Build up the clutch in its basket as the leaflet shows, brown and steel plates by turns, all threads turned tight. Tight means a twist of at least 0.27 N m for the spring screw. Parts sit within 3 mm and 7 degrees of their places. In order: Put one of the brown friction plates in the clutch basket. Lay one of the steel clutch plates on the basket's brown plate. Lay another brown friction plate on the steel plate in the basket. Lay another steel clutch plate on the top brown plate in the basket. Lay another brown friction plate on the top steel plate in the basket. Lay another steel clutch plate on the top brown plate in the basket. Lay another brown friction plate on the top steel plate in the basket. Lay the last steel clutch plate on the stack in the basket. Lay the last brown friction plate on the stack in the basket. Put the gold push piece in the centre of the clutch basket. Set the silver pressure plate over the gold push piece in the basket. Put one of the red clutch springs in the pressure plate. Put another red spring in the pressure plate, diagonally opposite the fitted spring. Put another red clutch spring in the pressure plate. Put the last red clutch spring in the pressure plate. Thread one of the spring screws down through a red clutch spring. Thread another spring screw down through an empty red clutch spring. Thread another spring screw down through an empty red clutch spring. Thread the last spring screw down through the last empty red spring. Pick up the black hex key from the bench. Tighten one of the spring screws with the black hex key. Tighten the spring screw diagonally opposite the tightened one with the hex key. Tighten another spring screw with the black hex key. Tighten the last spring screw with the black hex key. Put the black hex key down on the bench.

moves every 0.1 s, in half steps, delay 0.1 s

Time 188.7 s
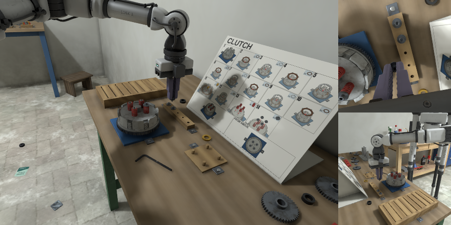C531 R503577400500600501588499547009e410507410

R434466475498460501500
R435476474498462501500
R435492474498462501500
R439504477500464500500
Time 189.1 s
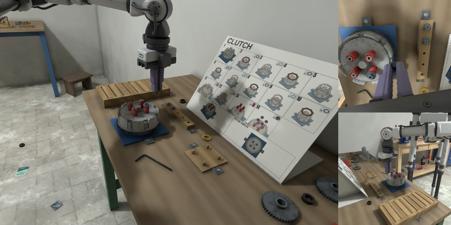C531 R489570395500600500572499569009e398502409

R453516483501472502500
R470520489501482502500
R486516494498490501500
R495510498
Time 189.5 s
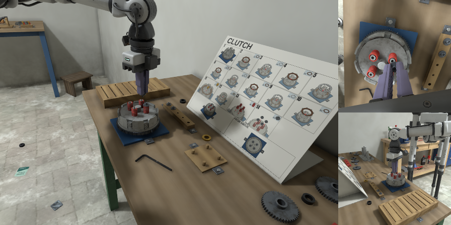C531 R481573392500600501559499581009e392502409

R500504500500500500500
hold
hold
hold
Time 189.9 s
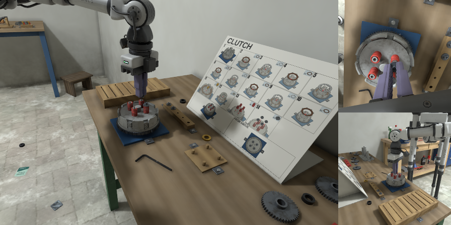C531 R481574392500600501558500581009e392502409

hold
R501502502
R501506502499500498500
R501508502e502500499
R500510500
R500508500
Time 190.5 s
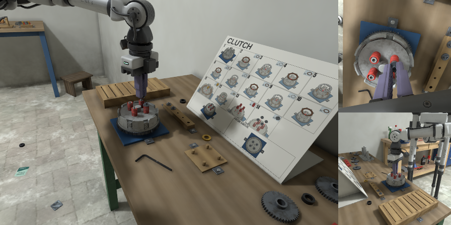C531 R481575392501600500558500581009e392502409

R500508500
hold
R500500500
hold
